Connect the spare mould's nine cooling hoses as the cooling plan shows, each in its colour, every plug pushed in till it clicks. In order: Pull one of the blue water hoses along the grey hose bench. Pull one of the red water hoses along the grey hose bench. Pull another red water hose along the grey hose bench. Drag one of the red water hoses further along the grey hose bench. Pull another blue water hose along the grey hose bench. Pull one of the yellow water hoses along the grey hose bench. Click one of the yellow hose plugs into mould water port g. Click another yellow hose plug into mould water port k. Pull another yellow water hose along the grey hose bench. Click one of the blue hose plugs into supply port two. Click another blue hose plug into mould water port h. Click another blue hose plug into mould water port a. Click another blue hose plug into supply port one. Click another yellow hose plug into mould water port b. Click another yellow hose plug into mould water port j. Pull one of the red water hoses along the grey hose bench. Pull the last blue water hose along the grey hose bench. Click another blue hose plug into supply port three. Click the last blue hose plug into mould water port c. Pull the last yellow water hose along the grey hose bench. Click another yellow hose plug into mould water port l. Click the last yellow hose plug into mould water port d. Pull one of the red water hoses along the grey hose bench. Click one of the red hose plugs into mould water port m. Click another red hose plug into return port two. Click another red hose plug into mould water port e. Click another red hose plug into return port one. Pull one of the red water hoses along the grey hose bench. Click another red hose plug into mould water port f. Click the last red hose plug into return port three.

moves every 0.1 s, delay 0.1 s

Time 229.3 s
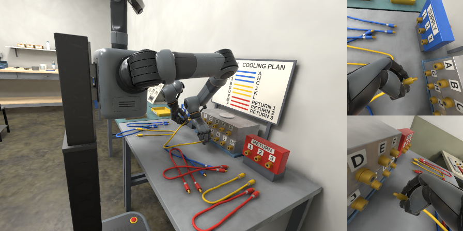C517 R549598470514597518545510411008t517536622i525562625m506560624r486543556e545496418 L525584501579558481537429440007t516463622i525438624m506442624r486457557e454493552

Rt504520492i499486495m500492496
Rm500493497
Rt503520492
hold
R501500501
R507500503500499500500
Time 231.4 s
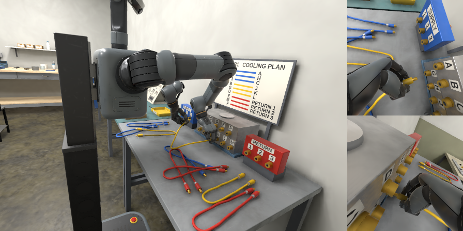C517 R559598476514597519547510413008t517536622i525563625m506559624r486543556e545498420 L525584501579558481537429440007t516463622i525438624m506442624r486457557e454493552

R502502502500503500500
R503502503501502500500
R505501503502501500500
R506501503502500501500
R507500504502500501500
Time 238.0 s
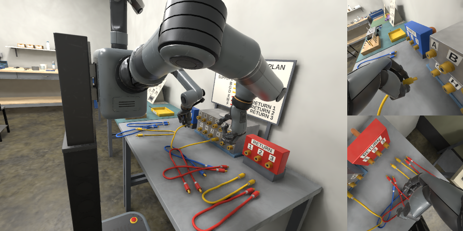C517 R554555404456558569532582452047t517515624i526578625m506579624r487540567e502487322 L529593503526597503548489413007t516463622i525438624m506442624r486457557e483497533

R500493483506499504500 L506514503499501502500
R499497492503499502500 L502507502
hold
R500500500
hold
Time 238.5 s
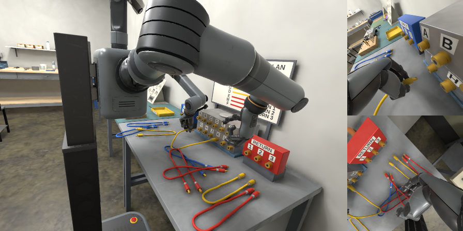C517 R554552398452550572528587459047t517515624i526578625m506579624r487540567e499489321 L531598504523597501547490412007t516463622i525438624m506442624r486457557e484500532

hold
L500499500
hold
hold
L506499504
L512498507500499500500
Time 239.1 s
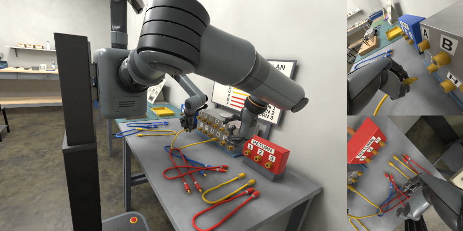C517 R554552397452550572528587459047t517515624i526578625m506579624r487540567e499489321 L532598505523597501547490413007t516463622i525438624m506442624r486457557e484500532

L515497508
L515498508500499499500
L512498507
L507499504
L505499503
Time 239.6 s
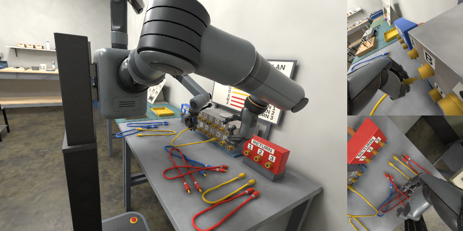C517 R554552398452550572528587459047t517515624i526578625m506579624r487540567e499489321 L539597509524597502549489413007t516463622i525438624m506442624r486457557e484500531

L505500503
L504500502
L504500502
hold
hold
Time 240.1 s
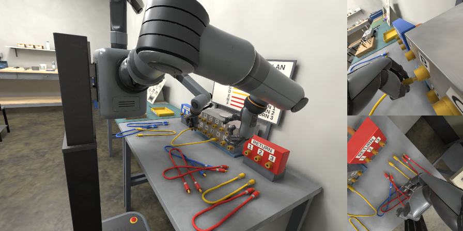C517 R554552397452550572528587459047t517515624i526578625m506579624r487540567e499489321 L540597510524597502549490413007t515463622i525438624m506442624r486457557e485501531

hold
L498500499
L492499496
L484500493t505474489i499517494m500513494
L480499491t504481493i499514496m500510496r500500499
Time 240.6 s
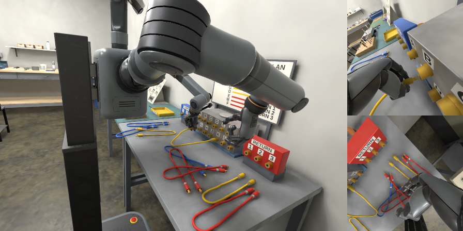C517 R554552398452550572528587459047t517515624i526578625m506579624r487540567e499489321 L537597508524597502549489413007t516463622i525438624m506442624r486457557e484500532

L481499491
L486500493t503479492m500511495
L492501497i499515495
hold
hold
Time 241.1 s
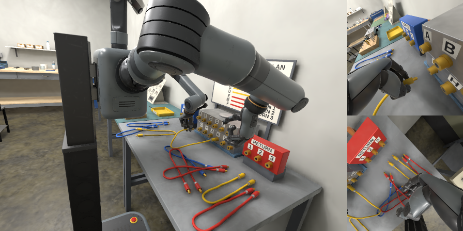C517 R554552397452550572528587459047t517515624i526578625m506579624r487540567e499489321 L531597505524597502549489413007t517464623i525438625m506443624r486457556e483499533

hold
Lt503476491i499515495m500511495
Lt504473489i499517494m500513494
L503500501500500501500t503478491i499515495m500511495
L509501505
L514502508t503476490i499516495m500512494
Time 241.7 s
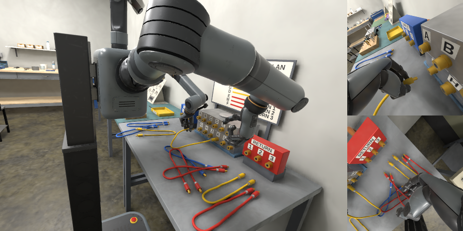C517 R554552397452550572528587459047t517515624i526578625m506579624r487540567e499489321 L533598506523597502549490413007t517464623i525438625m506443624r486457556e483500532

L516503508t503473488i499518494m500513493
L514502507t504470486i498520493m500515492
L509500505t504468485i498521492m500516492
L506499503499500500500
L505500503
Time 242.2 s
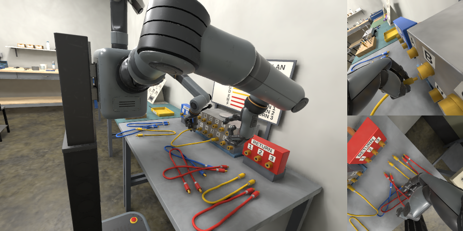C517 R554552397452550572528587459047t517515624i526578625m506579624r487540567e499489321 L539598509523597501549490414007t516464623i525438625m506443625r486457556e484501531

L504500503
L504500502
L504499501t504470486i498519493m500515492
Lt504475490i499517494m500512494
L501499500t504472488i498519493m500514493
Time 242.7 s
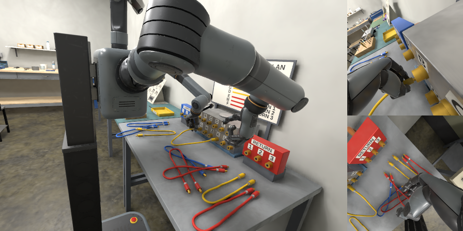C517 R554552398452550572528587459047t517515624i526578625m506579624r487540567e499489321 L540599510523597501549489414007t517464623i525438625m506443625r486457556e485502531

Lt505469485i498521492m500515491
Lt505467484m500516491
L501500500
L502501500500498500500
L502501500500497500500
L503501500500497500500
L504502501500498499500
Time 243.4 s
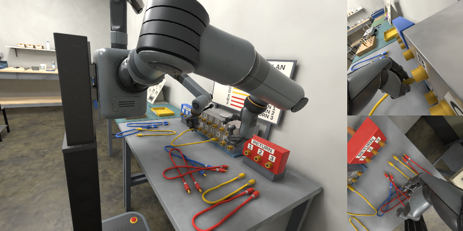C517 R554552397452550572528587459047t517515624i526578625m506579624r487540567e499489321 L541599510522597502552489415006t516464623i525438625m506444624r486457556e485503530

L506501502499499499500
L508500503498500499500
L508500503498500499500
L509500503498500498500
L511499503498500498500
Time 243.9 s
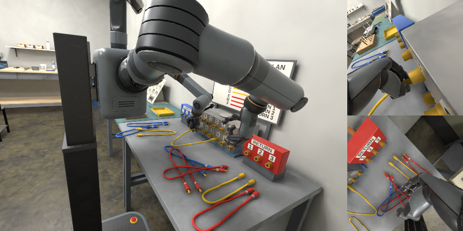C517 R554552397452550572528587459047t517515624i526578625m506579624r487540567e499489321 L542599510524597500554487417006t516463623i525438625m506443625r486457556e485503531

L511499503498500498500
L511499503498501498500
L510500503498501498500
L510500504498501498500
L509500505498501498500
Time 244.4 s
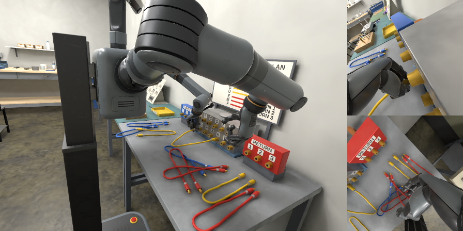C517 R553552397452550572528587459047t517515624i526578625m506579624r487540567e499489321 L543600511526597496553483417006t516463623i525438626m506442625r486457556e483504532

L508500505498500498500
L507499505498500498500
L507499505498501498500
L507499505498501498500
L508498503498500498500
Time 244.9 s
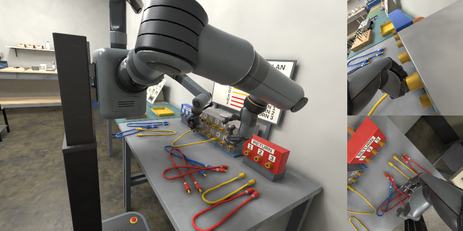C517 R554552397452550572528587459047t517515624i526578625m506579624r487540567e499489321 L543600511528596492553478418006t515463623i525438625m506442625r486457556e482503534

L507498503498500499500
L504498502
R502500501 L501498501
L498498500
L497498499
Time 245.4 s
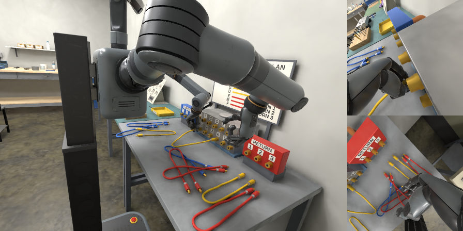C517 R554552398452550572528587459047t517515624i526578625m506579624r487540567e499489321 L543600511529595491553476418006t516463623i525438625m506442625r486457556e481503536

R499500500
hold
hold
hold
L500499500t504472487i498519493m500514492r500500501
L501499501t502490496i500506497m500502497r500501505
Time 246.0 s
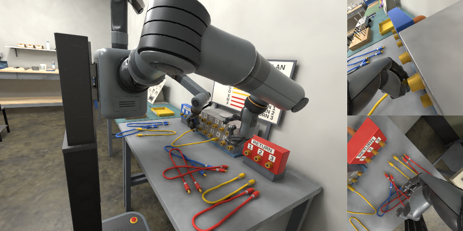C517 R554552398452550572528587459047t517515624i526578625m506579624r487540567e499489321 L543600511529595491552476418006t516463623i525438625m506443625r486457556e481503536

Lt501511500i501492499m500488499r500503509
L501498500t501518501i501489499m500487499r500501507
R500500500 L500494500501501501500t501520501i501487500m500483500r500500506
L497490498501502502500t500512501i501492500m500490501r500500503
L491486496502503504500t500504500i500497500m500496500
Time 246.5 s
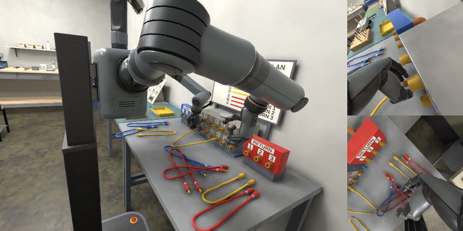C517 R554552398452550572528587459047t517515624i526578625m506579624r487540567e499489321 L543597511527596491552477417041t517482624i526425625m506425624r487459566e481502535

L485484493504504505500t500499500
L480486490504505506500m500501500
L476490488504505507500
L480493491503503505500
L487496494502502503500
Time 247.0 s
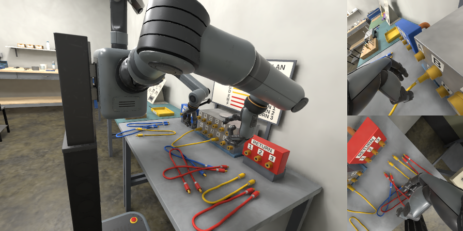C517 R554552397452550572528587459047t517515624i526578625m506579624r487540567e499489321 L532591506517598495547488412040t517481624i526425625m506425624r487459566e480496535

hold
hold
L500500500500500501500
hold
hold
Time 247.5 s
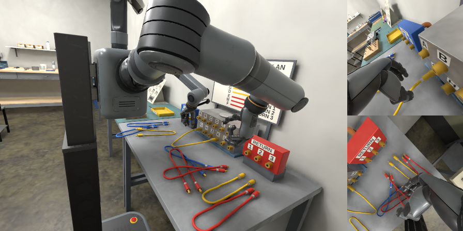C517 R554552398452550572528587459047t517515624i526578625m506579624r487540567e499489321 L531590505515599496546490412040t517481624i526425625m506425625r487459566e481496535

Rt500497501i500504501m500496498
Rt500488501i501513502m500480488
Rt500479500i502521500m500468470
Rt501477498i502520498m500471461
Rt501483497i502514497m500485468
Rm500496480
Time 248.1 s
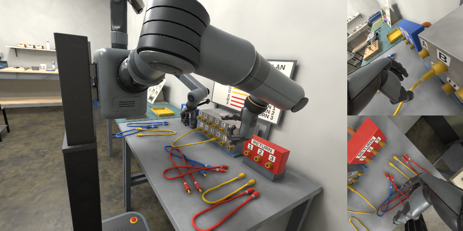C517 R554552398452550572528587459064t517493624i529601625m506545589r487540567e499489321 L531590505515599496546489412040t517481624i526425625m506425625r487459566e481496535

hold
Rm500500495
R500500501t499502501i499493502 Lt500503500i500497500m500497500
R498502507499498500500t500508502i499487502 L499498500t500504500i500496500m500496500
R496505515497496498500t500511502i499485500 L499496501
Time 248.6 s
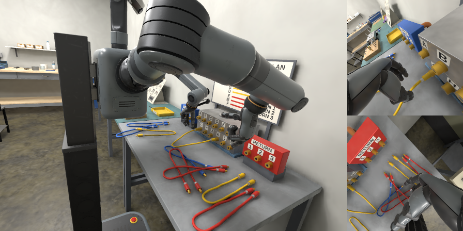C517 R554552398452550572528587459068t517488622i529602625m506544575r487540567e500488321 L531590505515599496546489412042t517482624i526423625m506424625r487459566e481496535

R492509527494492496500t500511501i499489497 L499493502
R488512538492489495500t500511497i500491491 L498490503
R486513545492488493500t500510493i500489485 L497488506499500499500
R485513547493487492500t500511487i499489487 L496488508498501499500
R483511548493487492500t500511486i499490492 L495487511497501499500
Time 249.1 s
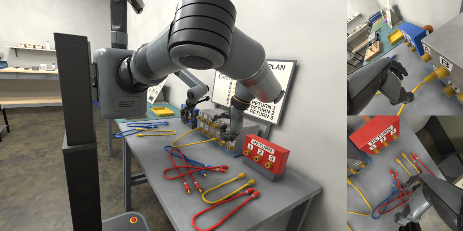C517 R547559416445563556544578456038t517507620i527579613m506544575r487540567e516484330 L530585507516599495546488412047t517485624i526421625m506421625r487459566e477492538

R481510548493487492500t500511490i499490498 L494487513496501499500
R480510547494487492500t500511496i500495500e542489540 L493488515495501499500
R480509548496488491500t500510499i500495500e539487546 L492488517494501498500e476489516
R480508548496488491500t500503500i500497500 L491488519493501498500
R479508547496488491500t500501500 L490488521492501498500
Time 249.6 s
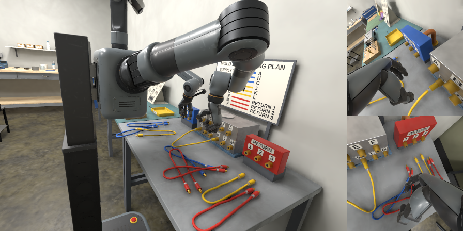C517 R535565441445576535566565462016t517523608i526569609m506544575r487540567e538479355 L526578514519597486543479412047t517485624i526421625m506421625r487459566e464487546

R479508547497488490500t500500499 L489488522492502497500
R479508547497488490500t500503500e520492565 L488488522491502497500
R479508547497488490500t500501499i500498499e513492568 L486488522489502497500
R479509547498488490500t500504499i499495498m500500498r500500498e506495568 L485488523488502496500
R480510547498488489500t500500499i500499500m500500501r500500501 L484488523488502496500
